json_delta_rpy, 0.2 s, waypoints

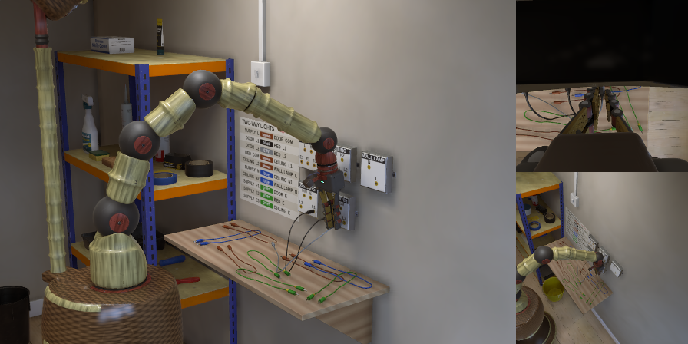R 596 -397 171, 17 -7 -98, -34 -94 0, 10. Base. Camera -1266 -1382 854, 80 55 -24, 57 -82 0

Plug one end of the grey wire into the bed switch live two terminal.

{"arm": {"position": {"x": 0.9, "y": -0.2, "z": 7.3}, "rotation": {"roll": 0.0, "pitch": 0.1, "yaw": -0.6}, "grip": 0.00}, "base": {"forward": 0.5, "left": -1.1, "turn_left": 0.0}}
